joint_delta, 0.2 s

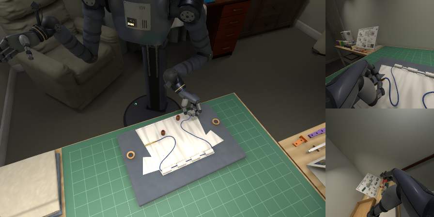R joints 8 16 20 142 12 -68 85, 511 -336 402, 89 41 -19, 43 -89 12, 96, tips 15 -12 123, 21 106 124, 4 106 125, -13 107 122, -28 104 102. L joints -22 19 -19 130 -51 -92 115, 367 331 81, 56 21 -80, -1 -97 -26, 0, tips 18 -38 106, 19 -53 108, 6 -45 62, -10 -43 56, -22 -42 51. Torso joints 735. Base. Camera 906 328 817, -59 -16 -79, -26 97 0

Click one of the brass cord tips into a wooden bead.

L492540518509548504431500t500496499i501505497r500500500l500500500 B500500500
